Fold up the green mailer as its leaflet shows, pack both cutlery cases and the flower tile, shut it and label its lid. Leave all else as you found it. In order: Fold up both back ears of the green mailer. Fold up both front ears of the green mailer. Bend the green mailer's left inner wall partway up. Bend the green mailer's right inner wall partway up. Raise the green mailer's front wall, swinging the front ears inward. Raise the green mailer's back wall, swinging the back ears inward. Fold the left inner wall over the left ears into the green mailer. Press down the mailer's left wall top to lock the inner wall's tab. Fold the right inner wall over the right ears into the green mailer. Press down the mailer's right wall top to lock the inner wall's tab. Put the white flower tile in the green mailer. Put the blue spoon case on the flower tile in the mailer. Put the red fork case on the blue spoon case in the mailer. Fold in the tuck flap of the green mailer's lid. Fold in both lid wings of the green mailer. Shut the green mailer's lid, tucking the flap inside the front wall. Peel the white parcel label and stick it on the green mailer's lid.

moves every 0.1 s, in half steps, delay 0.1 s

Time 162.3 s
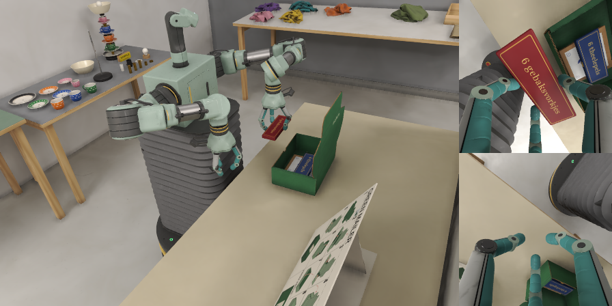C534 R479676491501600501544499590040t500472646i524514646m476514646e418604458 L528676556500600500587500451065t500549647i531481646m468481646e557623620

hold
hold
R499500501 L499498501
R500506503e506510500 L500506503e500510500
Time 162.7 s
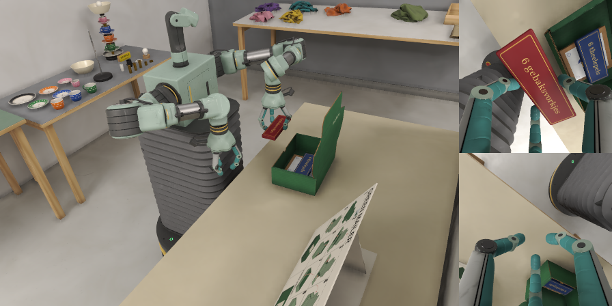C534 R478676492501600501544499590040t500472646i524514646m476514646e417604458 L528676556500600500587500450065t500549647i531481646m468481646e557623620

R498518504e506520500 L498518504e500522500
R498524504e506528500 L498526504e500530500
R500520503e503524500 L500520503e500526500
R499510501
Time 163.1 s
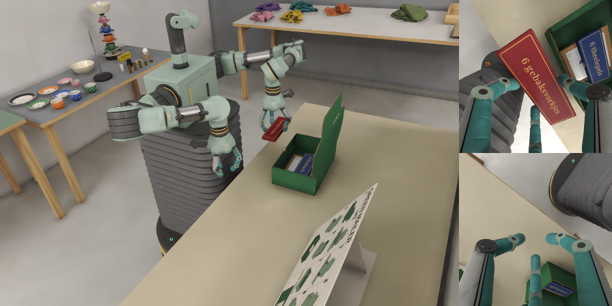C534 R478680492501600501544499590040t500472646i524514646m476514646e417608458 L528679556500600500587500450065t500549647i531481646m468481646e557626620

L499500501
hold
hold
hold
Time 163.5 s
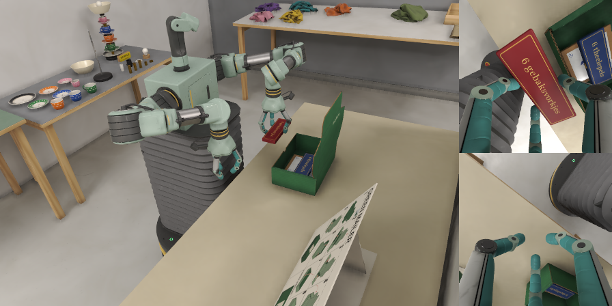C534 R478680492501600501544499590040t500472646i524514646m476514646e417608458 L528680556500600500587500450065t500549647i531481646m468481646e557627620

R500498503 L521500475
L545500448
L563500424
L569500415
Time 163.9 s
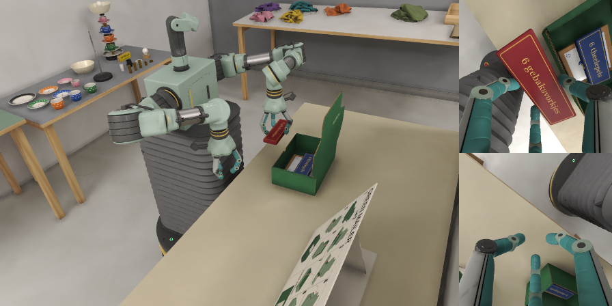C534 R478680492501600501544499590040t500472646i524514646m476514646e417608458 L532680552500600500587500450065t500549647i531481646m468481646e556626616

L571500414
L571500414499498499500
L571500414
L567500420
